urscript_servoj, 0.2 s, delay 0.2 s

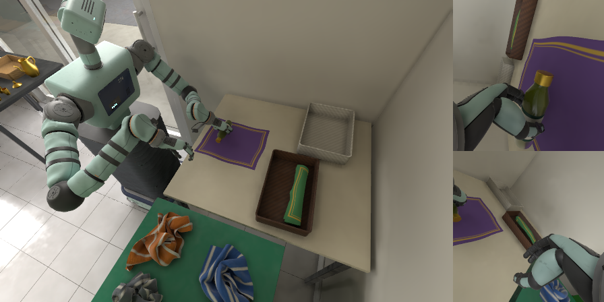R joints 66 62 -42 128 77 -99 91, 517 -152 203, 14 3 -99, 97 21 14, 31, tips 13 17 104, 17 61 106, 3 61 105. L joints 45 19 -34 103 38 -131 77, 543 149 47, 0 45 -89, -100 0 0, 32, tips 14 -16 104, 19 -59 105, 4 -61 105. Torso joints 177. Base. Camera 880 -511 838, -28 54 -79, 92 38 -7
servoj([1.1460, 1.0871, -0.7293, 2.2354, 1.3484, -1.7342, 1.5878]) # right
rq_move(157) # right
set_thumb([0.013, 0.017, 0.104]) # right
set_index([0.017, 0.061, 0.106]) # right
set_middle([0.003, 0.061, 0.105]) # right
servoj([0.7819, 0.3307, -0.5938, 1.7961, 0.6693, -2.2925, 1.3440]) # left
rq_move(154) # left
set_thumb([0.014, -0.016, 0.104]) # left
set_index([0.019, -0.059, 0.105]) # left
set_middle([0.004, -0.061, 0.105]) # left
set_torso([0.177])
set_base([0.000, 0.000, 0.0000])

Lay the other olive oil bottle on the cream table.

set_middle([0.003, 0.060, 0.105]) # right
servoj([0.7841, 0.3352, -0.6198, 1.7612, 0.6479, -2.2520, 1.3432]) # left
rq_move(201) # left
set_thumb([0.016, -0.042, 0.096]) # left
set_index([0.017, -0.041, 0.099]) # left
set_middle([0.004, -0.052, 0.101]) # left
